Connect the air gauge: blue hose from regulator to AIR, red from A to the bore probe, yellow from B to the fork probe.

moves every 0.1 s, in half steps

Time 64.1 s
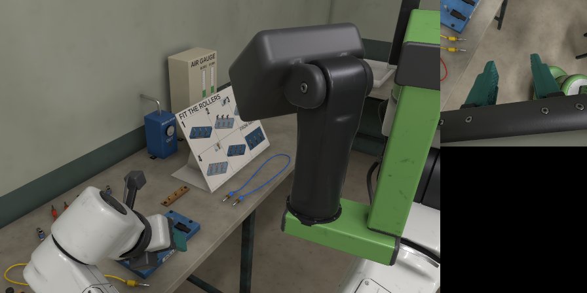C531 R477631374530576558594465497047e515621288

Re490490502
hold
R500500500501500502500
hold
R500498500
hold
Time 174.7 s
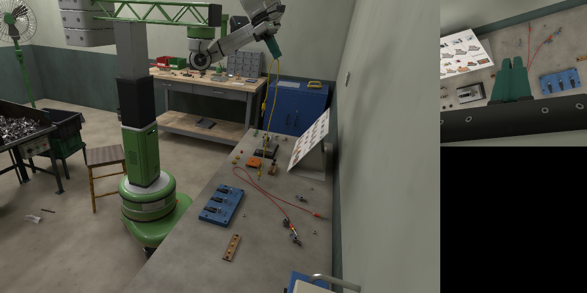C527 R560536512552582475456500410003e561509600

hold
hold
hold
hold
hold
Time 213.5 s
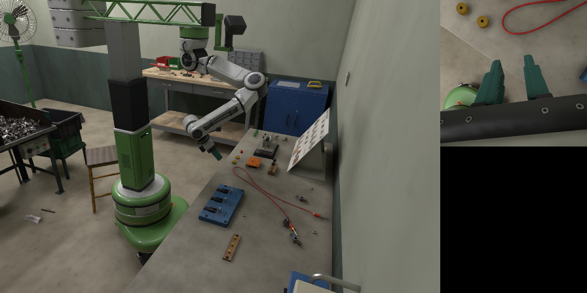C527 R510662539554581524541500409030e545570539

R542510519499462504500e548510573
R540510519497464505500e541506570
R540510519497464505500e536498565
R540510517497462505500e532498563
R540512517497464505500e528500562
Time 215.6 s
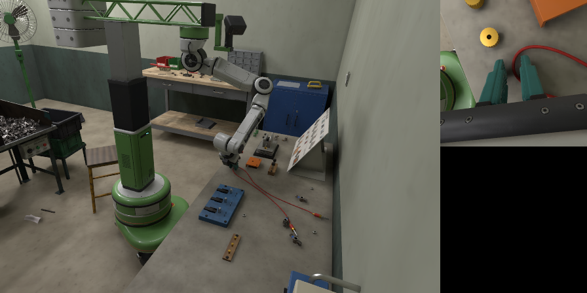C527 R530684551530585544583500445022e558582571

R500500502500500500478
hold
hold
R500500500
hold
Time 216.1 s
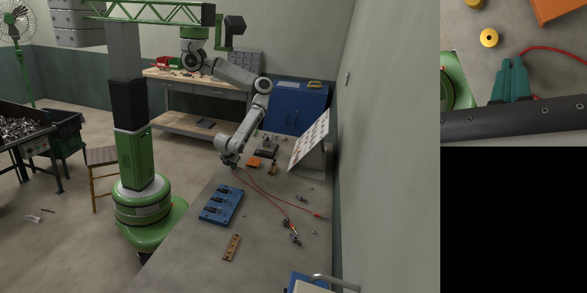C527 R530684551530585544583500445003e558582571

hold
hold
hold
hold
hold
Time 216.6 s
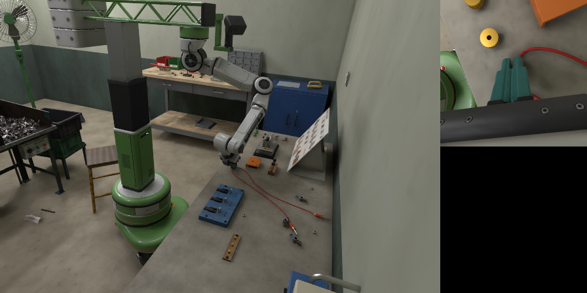C527 R530684551529585544583500445003e558582571

hold
hold
hold
hold
hold
hold
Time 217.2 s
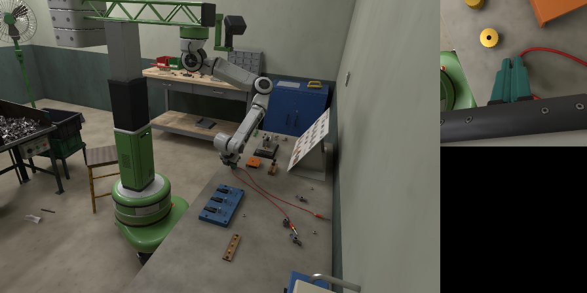C527 R530684551529585544583500445003e558582571

hold
R500480500e506480497
R503458495
R513442483500504500500
R523436469500510500500
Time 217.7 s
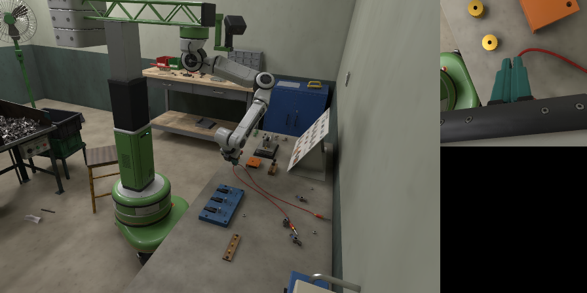C527 R532675549530585544582500443003e559576570

R534426453500514500500
R541418444500516500500
R546416439500518500500e505428483
R548416438500520500500e500424480
R547414437500520500500
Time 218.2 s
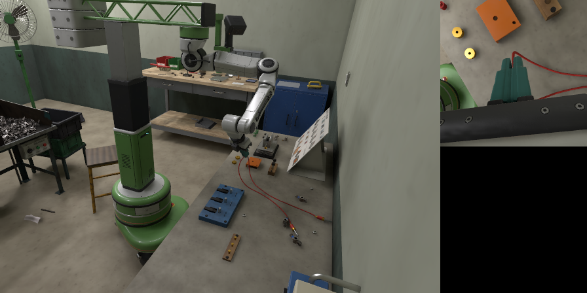C527 R543654534537585538572500431003e561559567

R548414438500522500500
R548416438500526500500
R552418438500528498500
R551418436500530498500e490434492
R551418434500534500500
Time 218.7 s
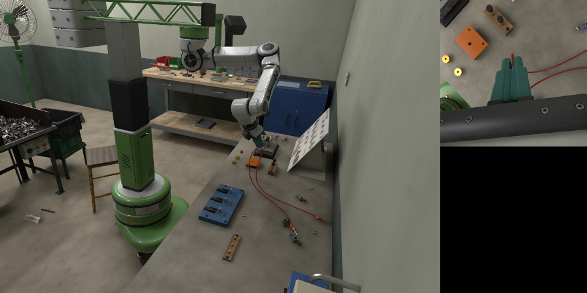C527 R556632517545585528553500415003e560542565

R553418433500536500500
R553420435500538500500
R553418435500538500500e489448506
R553418433500538500500
R553418432500538498500
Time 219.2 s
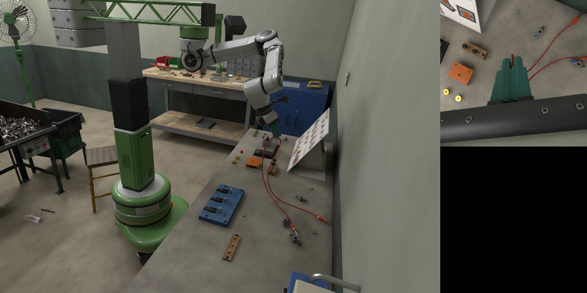C527 R570611500552585512522501402003e557528566

R551420434498538498500
R551420434498538500500
R551420434500538500500e501498506
R549422432500538500500
R545426435500536498500
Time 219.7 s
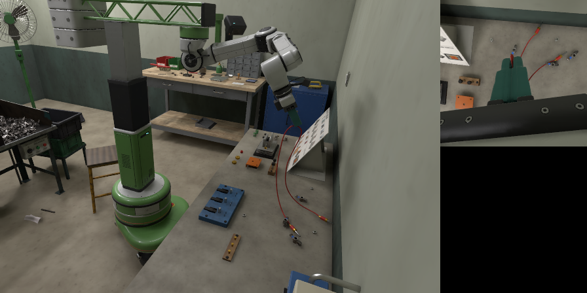C527 R583590482552585494488500401003e556525567

R541428436498534498500
R540434438498532500500
R540436440500532500500
R536434439500532500500e486496470
R530428444498530500500e484490468
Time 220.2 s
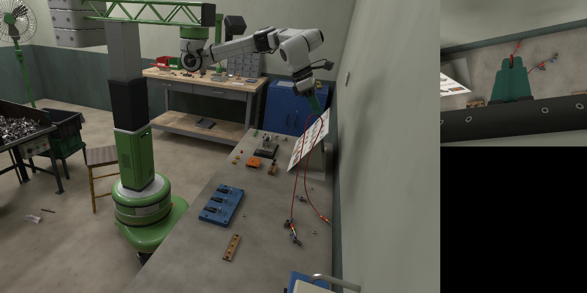C527 R593573466548585479461500408003e554524561

R524424451498528502500
R514424465499526504500
R502428477497522507500
R494428491497518507500
R487430498499514508500
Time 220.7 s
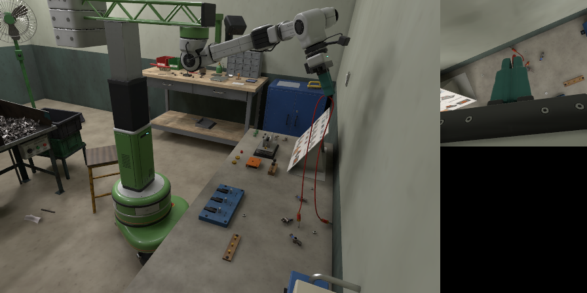C527 R595554460539587469443496418003e550522555

R484430501500514510500
R484430503500514510500
R485432505500514510500
R481432506500514510500
R478434512498514511500
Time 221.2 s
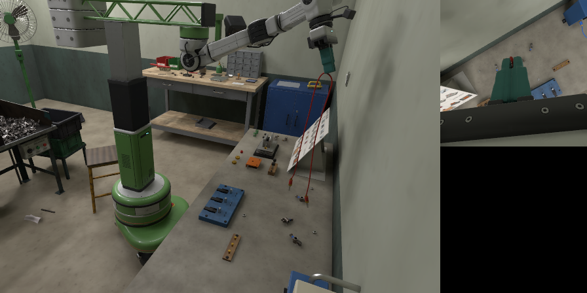C527 R591536461526590465434490426003e546516552

R473438521496516513500
R468450536493520516500e512480543
R458462550491522518500e529490570
R453476563487522521500e546514587
R449486568485522521500e551534592
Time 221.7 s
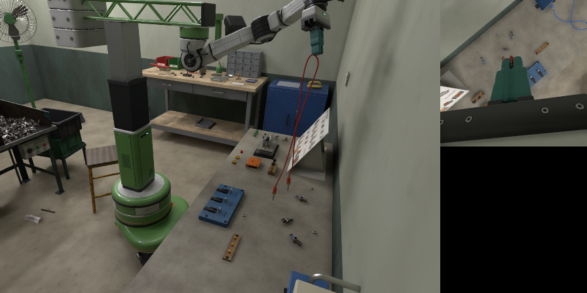C527 R581526472506589454424474440003e550514564

R450490574485522521500
R446490575488522523500
R446490575488522523500
R448490574490522522500
R449488576490522524500e520540564
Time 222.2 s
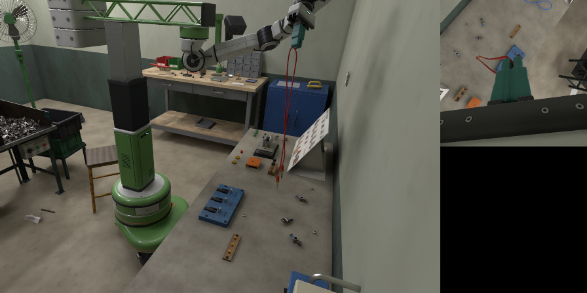C527 R568523492481582446421454459003e560524585

R450490572492522524500
R456492563493518519500
R468494546495514515500
R480496526498508511500
hold
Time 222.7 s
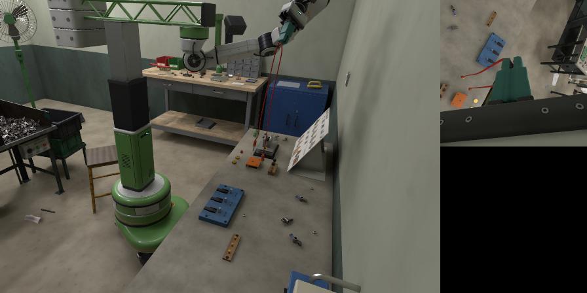C527 R560521504464575445424442471003e563532594

R498500500
hold
hold
hold
hold
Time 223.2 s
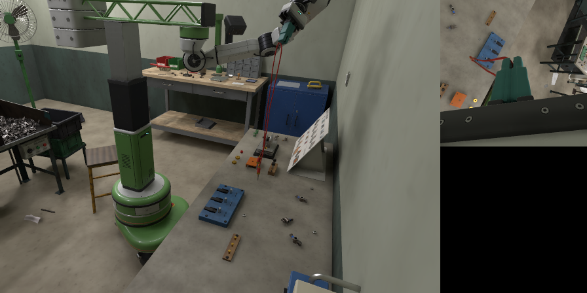C527 R560521504463575446424442471003e563532594

hold
hold
hold
hold
hold
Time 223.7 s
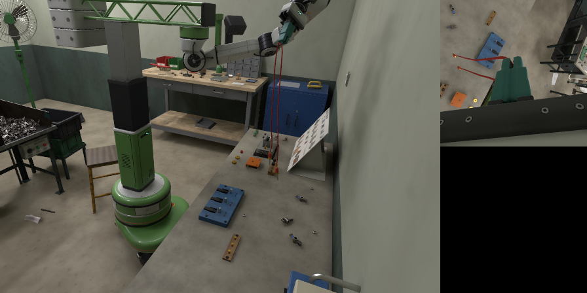C527 R560521504463575446424442471003e563532594

hold
hold
hold
hold
hold
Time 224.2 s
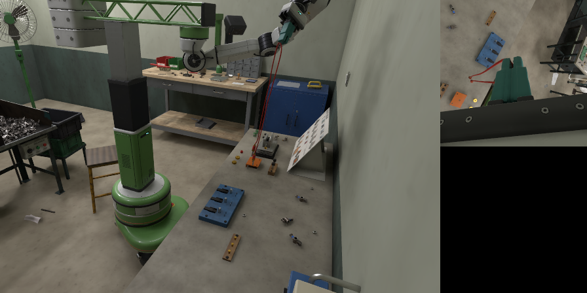C527 R559521504463575446424442471003e563532594

hold
hold
hold
hold
hold
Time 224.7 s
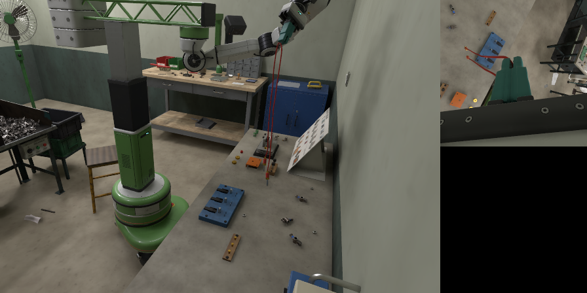C527 R559521504463575446424442471003e563532594

hold
hold
hold
hold
hold
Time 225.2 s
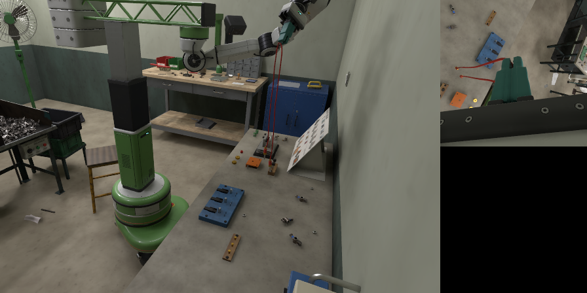C527 R560521504463575446424442471003e563532594

hold
hold
hold
hold
hold
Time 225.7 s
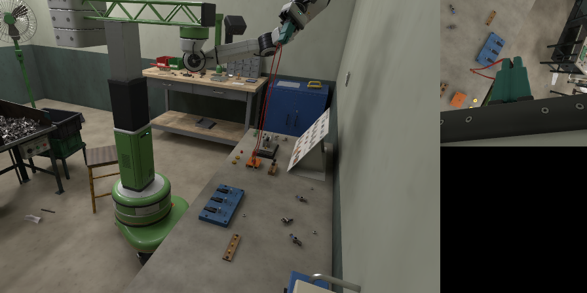C527 R559521504463575446424442471003e563532594

hold
hold
hold
hold
hold
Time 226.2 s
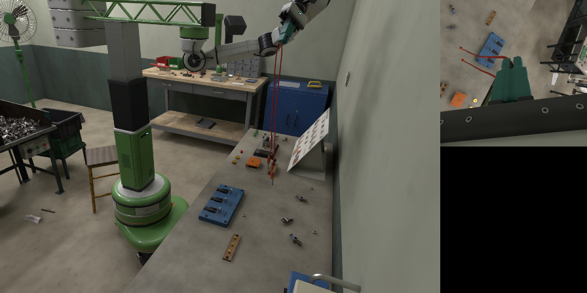C527 R559521504463575446424442471003e563532594

hold
hold
hold
hold
hold
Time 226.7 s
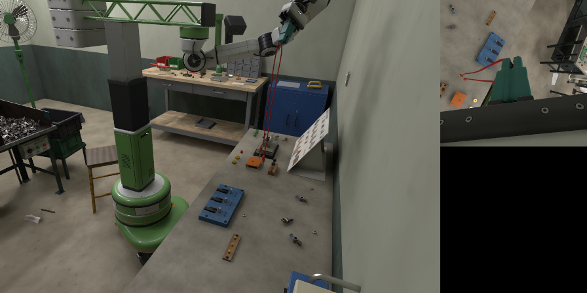C527 R560521504463575446424442471003e563532594

hold
hold
hold
hold
hold
